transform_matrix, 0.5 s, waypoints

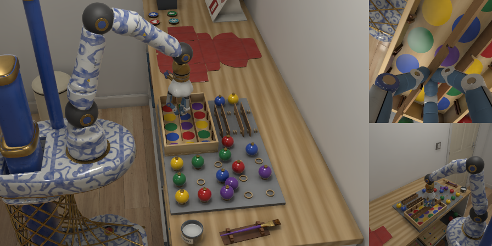R 406 98 103, -4 0 -100, 100 0 -4, 1, tips 0 -9 147, 7 5 145, -6 4 146. Base. Camera 254 -1313 1191, 9 77 -63, 99 -12 0
matrix: 0.002 0.999 -0.042 0.406 1.000 -0.002 0.000 0.098 0.000 -0.042 -0.999 0.103; gripper: 0.001; thumb: 0.000 -0.009 0.147; index: 0.007 0.005 0.145; middle: -0.006 0.004 0.146
base: 0.000 0.000 0.000

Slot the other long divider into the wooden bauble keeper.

matrix: -0.027 0.998 -0.057 0.406 0.999 0.028 0.021 0.098 0.023 -0.056 -0.998 0.099; gripper: 0.000; thumb: 0.000 0.002 0.140; index: 0.001 -0.004 0.140; middle: 0.001 -0.006 0.140
